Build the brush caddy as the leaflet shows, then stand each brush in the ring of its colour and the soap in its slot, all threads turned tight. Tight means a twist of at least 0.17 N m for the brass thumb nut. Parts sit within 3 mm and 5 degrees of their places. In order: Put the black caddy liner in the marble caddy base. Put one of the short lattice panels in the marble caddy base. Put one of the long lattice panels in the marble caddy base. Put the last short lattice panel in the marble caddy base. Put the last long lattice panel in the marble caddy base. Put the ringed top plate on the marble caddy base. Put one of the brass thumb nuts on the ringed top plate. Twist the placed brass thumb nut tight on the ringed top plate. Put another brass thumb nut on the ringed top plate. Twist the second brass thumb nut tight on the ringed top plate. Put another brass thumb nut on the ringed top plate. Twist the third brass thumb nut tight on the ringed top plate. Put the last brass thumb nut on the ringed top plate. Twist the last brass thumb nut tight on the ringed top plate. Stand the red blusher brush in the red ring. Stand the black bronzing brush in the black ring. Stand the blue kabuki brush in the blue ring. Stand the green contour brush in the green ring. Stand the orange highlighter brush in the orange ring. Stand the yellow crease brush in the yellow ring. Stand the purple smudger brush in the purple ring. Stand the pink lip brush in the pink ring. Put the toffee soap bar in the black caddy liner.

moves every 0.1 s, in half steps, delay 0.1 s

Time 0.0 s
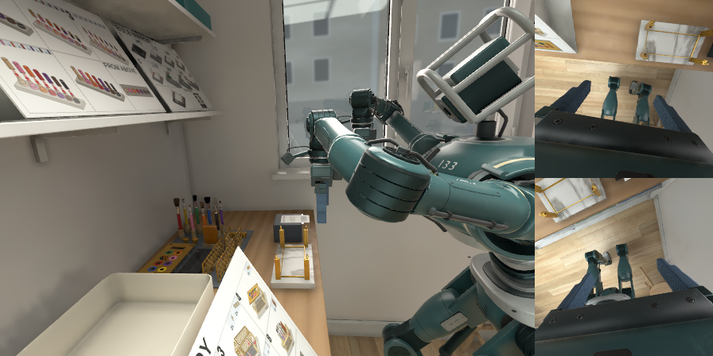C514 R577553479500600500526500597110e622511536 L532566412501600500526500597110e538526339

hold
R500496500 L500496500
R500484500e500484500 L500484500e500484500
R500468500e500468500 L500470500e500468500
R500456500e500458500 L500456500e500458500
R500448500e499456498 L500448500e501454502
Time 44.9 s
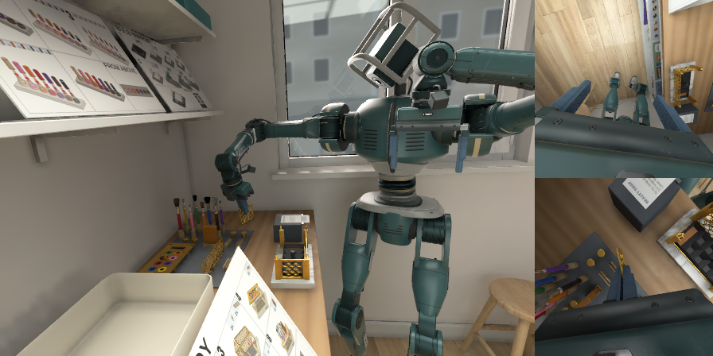C514 R479590493524594525571501430001e489522546 L582538394500600501417500555110e654498377

R554478485500536500500
R554478485500536500500
R554476483500538500500
R554476483500538500500
R554476485500536498500
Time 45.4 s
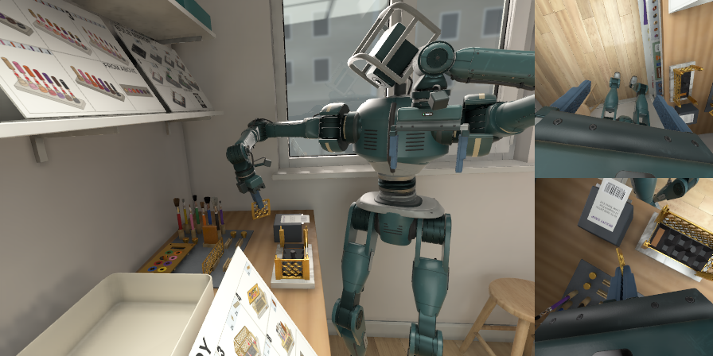C514 R492585489529594516546501411001e491522551 L582538394500600501417500555110e654498377

R552478485500536498500
R552478483500538500500
R552482483500538500500
R552488485500536500500
R552502485500536498500
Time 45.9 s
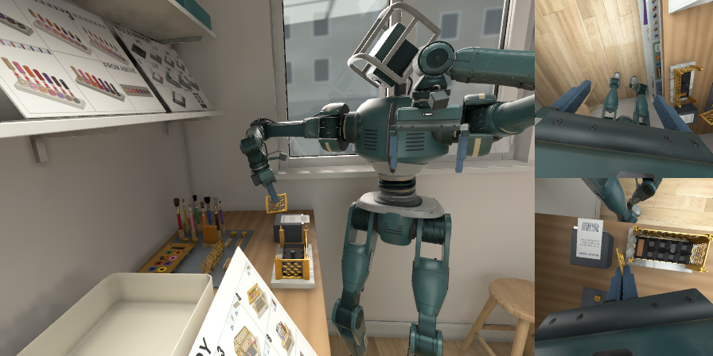C514 R506580484532594506514501401001e493522555 L582538394500600501417500555110e654498377

R550516483500536498500
R548538485500534500500
R540554488500530500500
R526554494500518500500
R510542498
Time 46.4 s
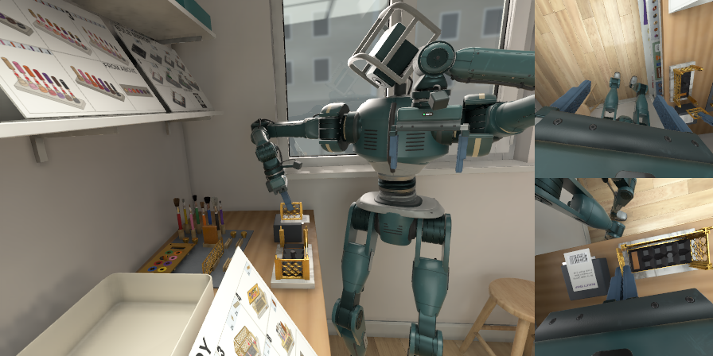C514 R517591481533594496487501401001e494523555 L582538394500600501417500555110e654498377

R500524500
R498508500
hold
hold
R500512500500502500500
R500526500
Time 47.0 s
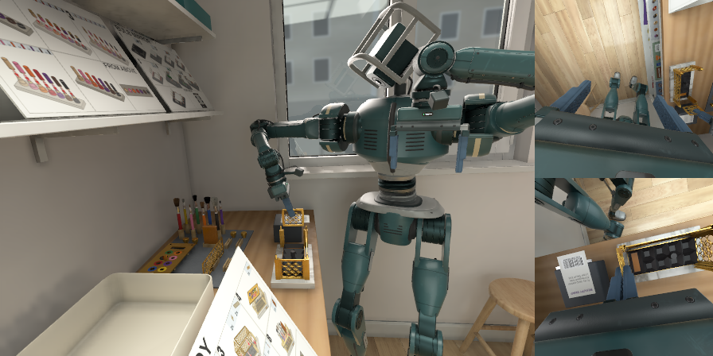C514 R517593481533594496487500401001e493523554 L582538394500600501417500555110e654498377

R500532500
R500534500
R500544500
R500552500
R500552500
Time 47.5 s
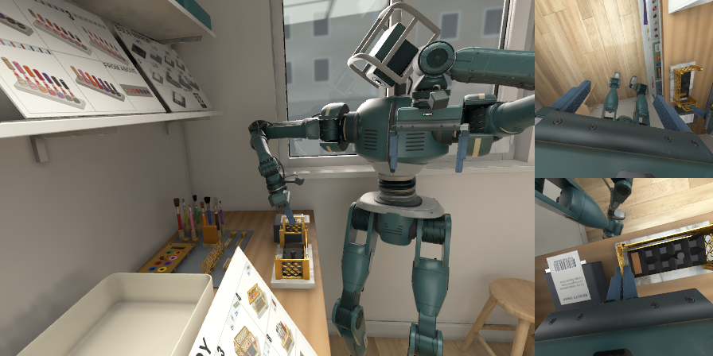C514 R517603481533594496486501401001e491524550 L582538394500600501417500555110e654498377

R500546500
R500536500
R498526500
hold
R500502500
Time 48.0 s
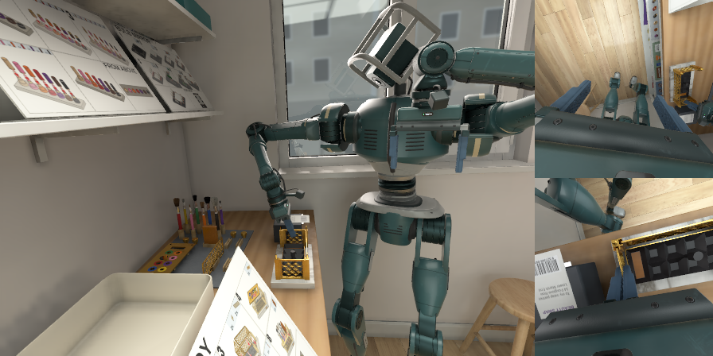C514 R517613481533594496487501401001e489525547 L582538394500600501417500555110e654498377

R500502500
hold
R500502500500500500517
hold
hold
hold
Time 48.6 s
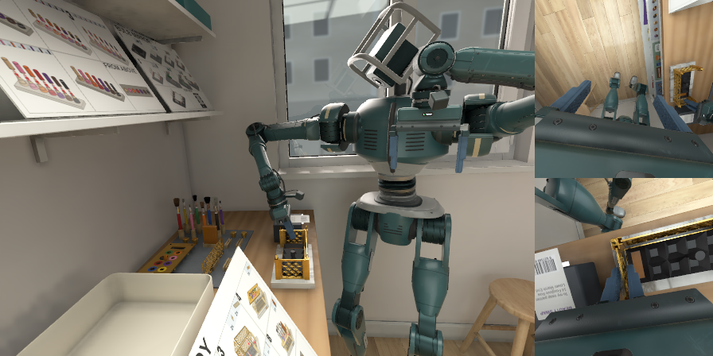C514 R517613481533594496487501401018e489526547 L582538394500600501417500555110e654498377

R500496500
R500482500
R500462500
R500438500
R494422498500496500500
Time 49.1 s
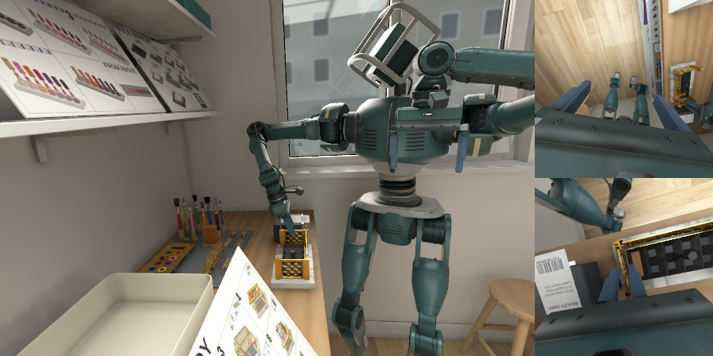C514 R517606481533594496486500401018e491524550 L582538394500600501417500555110e654498377

R478420494500486502500
R460430490500474506500
R448452489500468508500
R444472487500464508500
R444492487500464508500
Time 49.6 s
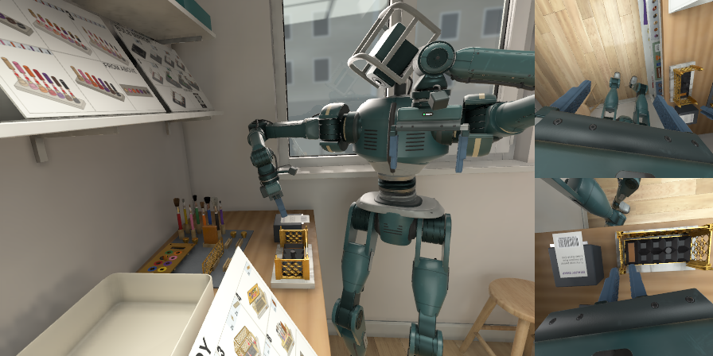C514 R507590479528596503509500400018e491523549 L582538394500600501417500555110e654498377

R442504487500464508500
R442512487498464508500
R442516485498464508503
R442518487498464508500e488496470
R442516485496464508500e488496472
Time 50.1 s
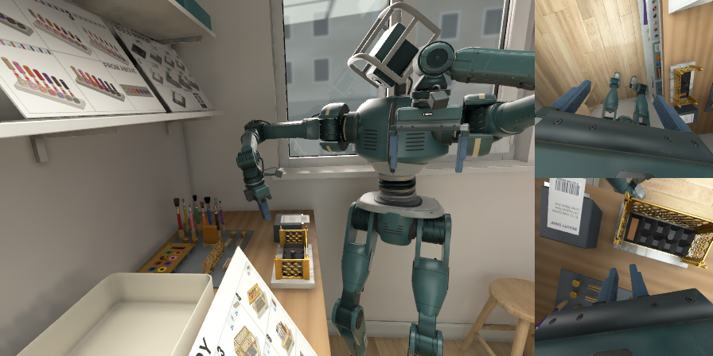C514 R490593475519598510544501410021e487522541 L582537394500600500417500555110e654497377

R442516485494464508500e492498476
R442516485494464508500e492500476
R442514485494464508500
R442514483494464508503
R442516485494464506500
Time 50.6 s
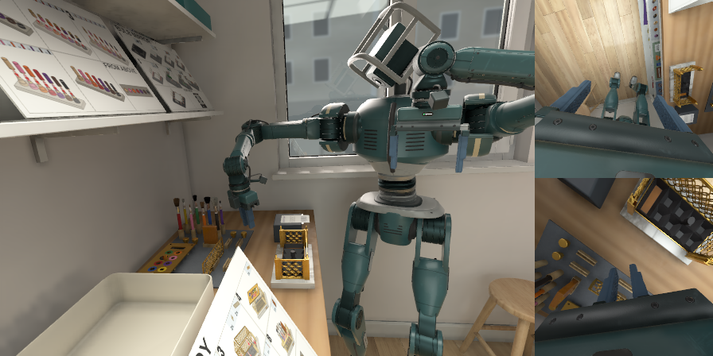C514 R476597471510599510569501427024e485522535 L582538394500600501417500555110e654498377

R442516483494464506500
R442516483494464506500
R444516483492464506500
R444514485492464504500
R444514483492464504500
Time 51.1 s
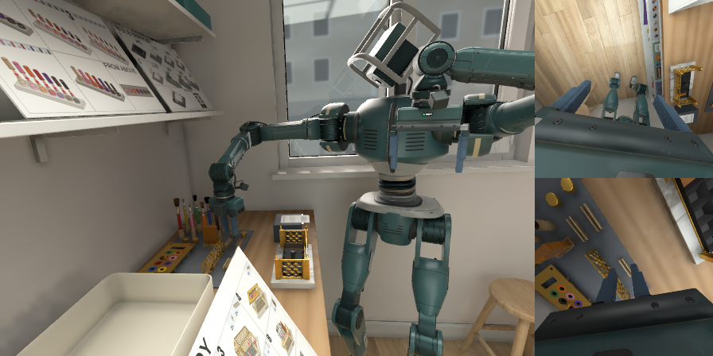C514 R459602467503600506590500457024e484524529 L582538394500600500417500555110e654498377

R444518483492464504500
R446522483492466504500
R456528486494472502500
R472526490496482502500
R486518496498490502500
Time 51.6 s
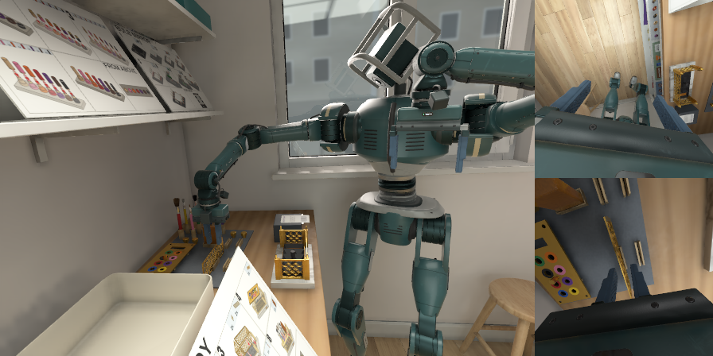C514 R448608463500600502598500479024e483526522 L582538394500600501417500555110e654498377

hold
R500500500
hold
R500504500
R500520500
R500538500
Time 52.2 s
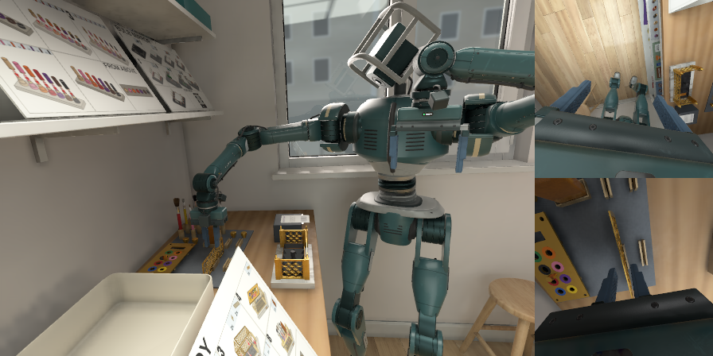C514 R448609463500600501598501481024e483527522 L582538394500600501417500555110e654498377

R500542500e500508484
R500534498498500500500
R500518500
hold
hold
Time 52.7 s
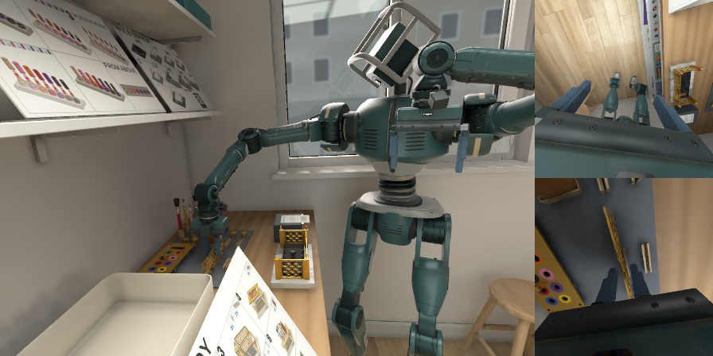C514 R448617463500600501598500481024e483529519 L582538394500600501417500555110e654498377

R500500498500500500476
hold
hold
hold
hold
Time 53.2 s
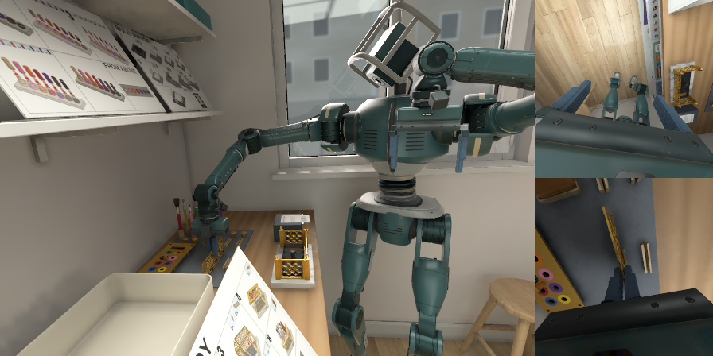C514 R448617463500600501598500481002e483529519 L582538394500600501417500555110e654498377

hold
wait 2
R500484500
R500464500
R504440500
R512428500
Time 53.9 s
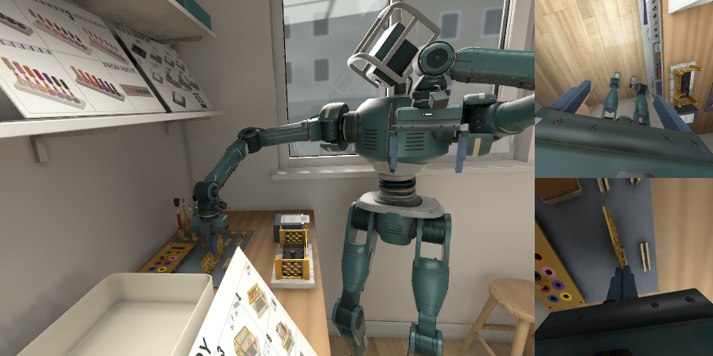C514 R448611463500600500598500481002e483527522 L582538394500600501417500555110e654498377

R536424498
R562430495500498498500
R582438493
R592446493500498500500
R594450493502496500500
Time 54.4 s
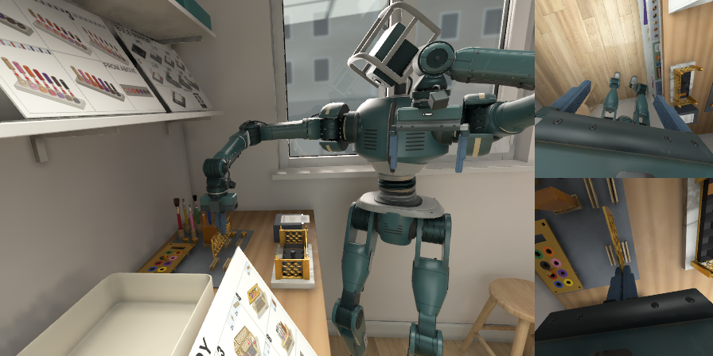C514 R462594462500600500598500482002e484521531 L582538394500600501417500555110e654498377

R592450493
R592452493500498498500
R594454491500498498500
R598472491500496498500e500486488
R598494491500496498500
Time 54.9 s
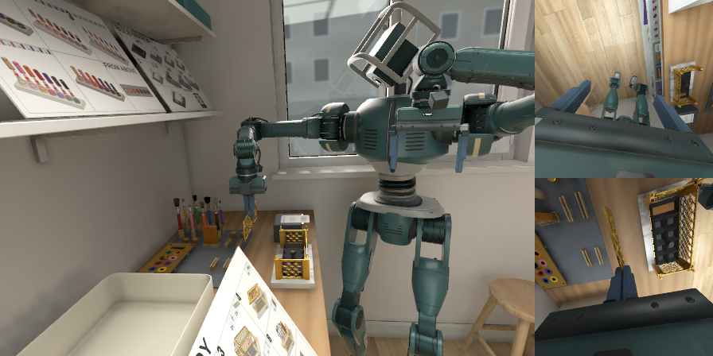C514 R486581459499600500599501484002e484519532 L582538394500600501417500555110e654498377

R580530493
R560556495500498498500
R534558498
R512544500
R502522500
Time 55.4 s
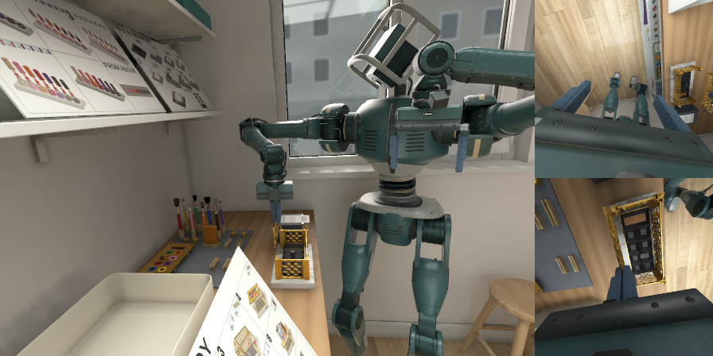C514 R503591457500600500599500486002e483521527 L582538394500600501417500555110e654498377

R500508500
hold
hold
R500510500500500502500
R500524500
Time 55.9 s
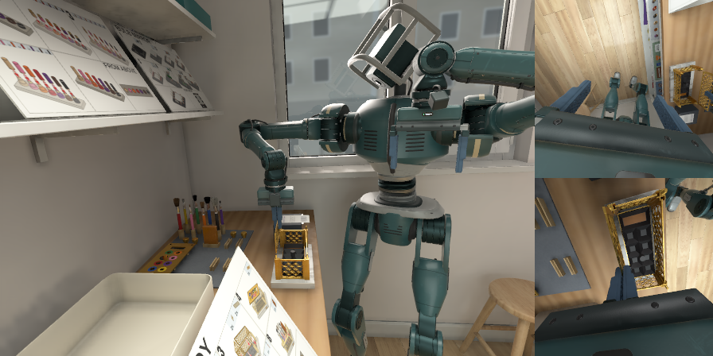C514 R503594457499600499599500486002e483522527 L582538394500600501417500555110e654498377

R500532502
R498536500
R500544500
R500552500
R500552500
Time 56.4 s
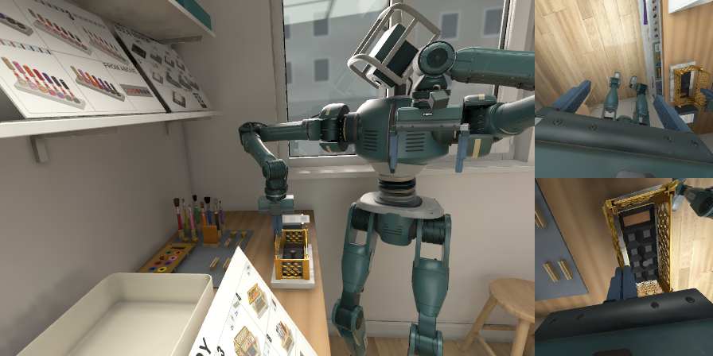C514 R503603458499600500599501486002e483525524 L582538394500600501417500555110e654498377

R500546500
R500534500
R500524500
R500512500
hold
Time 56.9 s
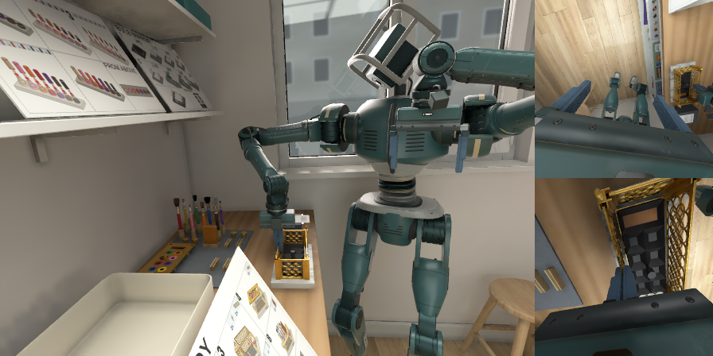C514 R503613457499600500599501486002e483528522 L582538394500600501417500555110e654498377

hold
R500502502500500500517
hold
hold
hold
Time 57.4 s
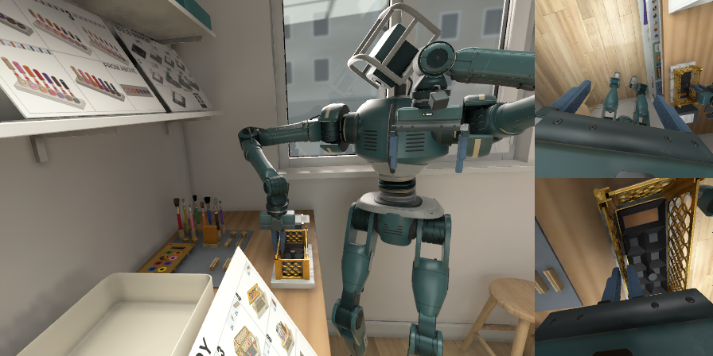C514 R503613458499600500599501486019e483528522 L582538394500600501417500555110e654498377

R500496500
R500482500
R500460498e500482506
R496434500502498500500e500474514
R488418502502494500500e500468520
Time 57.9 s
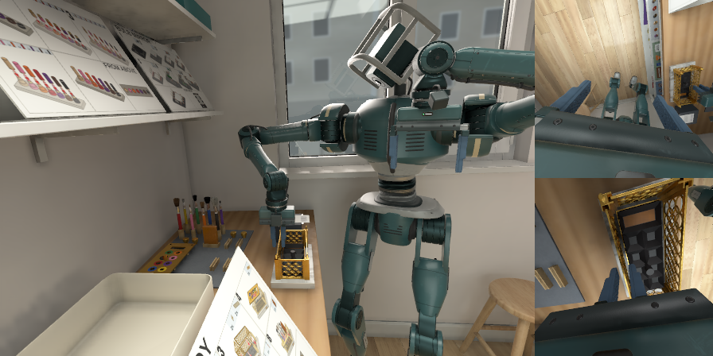C514 R502605458499600500599501487019e483525524 L582537394500600501417500555110e654498377

R466420506506484500500e502474522
R442430509510474500500e502482518
R426460511514468500500e502484506
R420490513514466500503
R418508513514464502500
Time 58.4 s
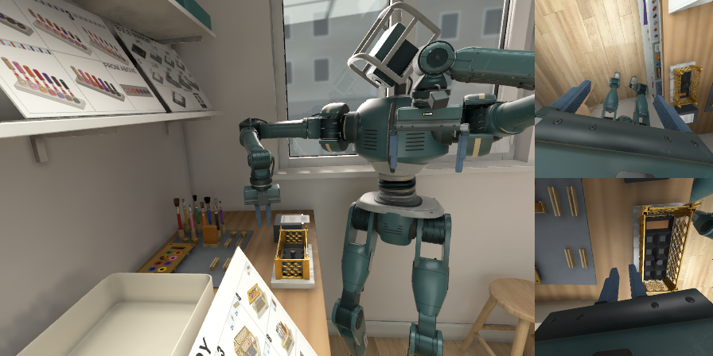C514 R487591460499600509600501510022e483520527 L582538394500600501417500555110e654498377

R418516513514464504503
R418518513514464504500
R418518511514464506500
R418518511512462506500
R416518513512462506505
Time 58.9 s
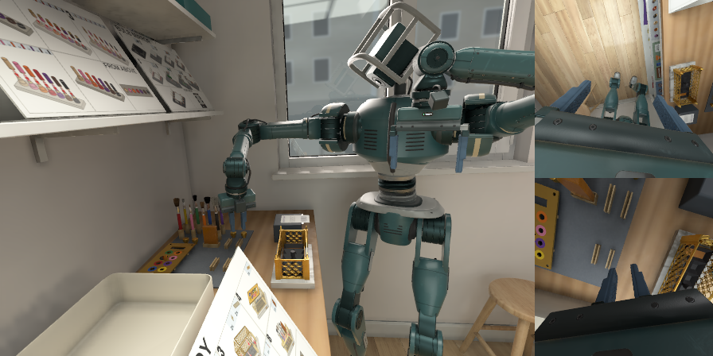C514 R466596464491598520591500542025e483521523 L582538394500600501417500555110e654498377

R416518511512464508500
R416518511512464510500
R416516509510464510500
R416516509510464510505
R416518509510464510500e500502480
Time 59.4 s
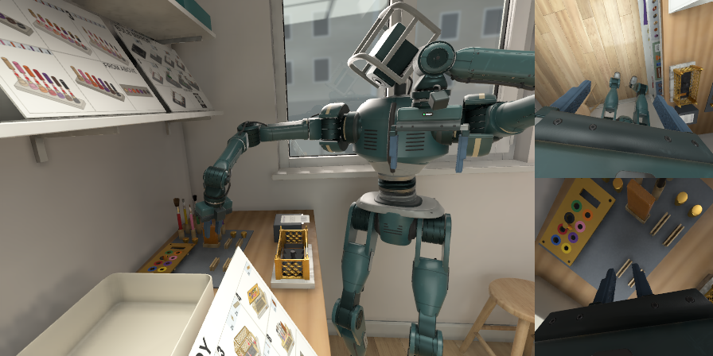C514 R441601468476594525570499572035e482523518 L582538394500600500417500555110e654498377

R416518509508464512500
R414516507506462512500
R416516509508462512500
R416516507506464512500
R416518507506464514500
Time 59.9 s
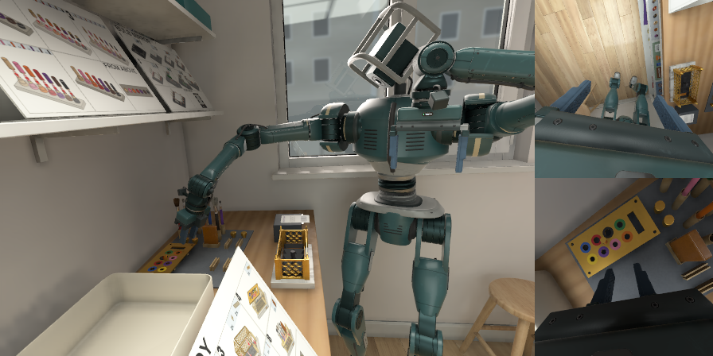C514 R421605470460589521545499589035e482526513 L582538394500600501417500555110e654498377

R416520505504464514500
R420524505504466514500
R440528503502474510500
R462528500500484506500
R484518500498492504500
